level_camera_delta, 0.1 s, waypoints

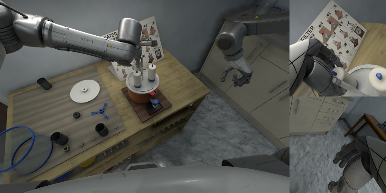R 417 462 406, 0 100 -1, 91 0 -42, 42, tips 14 22 134, 26 79 135, 7 80 135, -11 44 71. L -37 430 513, 2 100 -1, 6 -1 -100, 35, tips 14 -24 134, 25 -76 135, 6 -76 136, -11 -43 71. Base. Head -6 55. Camera 666, 0 83 56, 100 0 0

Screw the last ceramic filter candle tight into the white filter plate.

R498499500500499499501t500500500m500500500r500500500 L498500500500546500485t500498499i500499500m500501499r500500498 B500500500 E500500
